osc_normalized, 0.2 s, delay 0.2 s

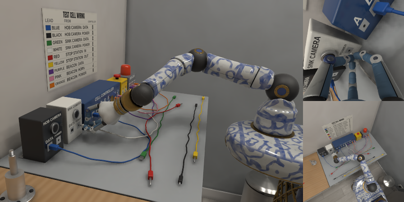R 738 243 53, 82 1 -58, -58 -2 -82, 2, tips 0 -5 140, 10 2 143, -11 3 143. Base. Camera 317 974 433, 23 -92 -32, -96 -26 7

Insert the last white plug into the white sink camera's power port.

[0.019, 0.000, -0.002, 0.000, 0.000, 0.000, 0.74, 0.000, 0.000, 0.000, 0.000, 0.000, 0.000, 0.000, 0.000, 0.000, 0.000, 0.000, 0.000]
